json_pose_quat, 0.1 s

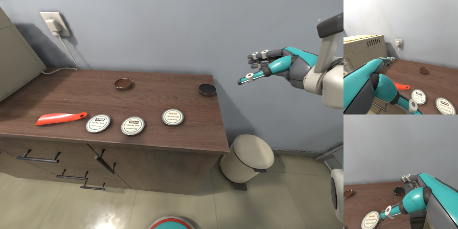R 361 -111 1038, 43 74 -52, 89 -44 12, 63, tips 10 -8 81, 14 69 82, 3 70 83, -8 70 80, -19 69 68. L 257 309 1066, 62 -48 -62, -68 -72 -14, 63, tips 10 24 69, 14 -88 71, 3 -88 71, -8 -88 68, -21 -83 54. Camera 131 8 1157, 66 6 -75, 9 -100 0
{"right": {"position": [0.361, -0.111, 1.038], "rotation": [0.214, -0.725, -0.483, -0.441], "gripper": 0.063, "thumb": [0.010, -0.008, 0.081], "index": [0.014, 0.069, 0.082], "middle": [0.003, 0.070, 0.083], "ring": [-0.008, 0.070, 0.080], "little": [-0.019, 0.069, 0.068]}, "left": {"position": [0.257, 0.309, 1.066], "rotation": [0.104, 0.823, -0.361, 0.425], "gripper": 0.063, "thumb": [0.010, 0.024, 0.069], "index": [0.014, -0.088, 0.071], "middle": [0.003, -0.088, 0.071], "ring": [-0.008, -0.088, 0.068], "little": [-0.021, -0.083, 0.054]}}

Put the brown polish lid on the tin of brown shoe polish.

{"right": {"position": [0.361, -0.112, 1.011], "rotation": [0.214, -0.725, -0.483, -0.442]}, "left": {"position": [0.257, 0.308, 1.039], "rotation": [0.104, 0.823, -0.361, 0.426], "thumb": [0.009, 0.025, 0.070], "index": [0.014, -0.089, 0.070], "little": [-0.020, -0.083, 0.054]}}
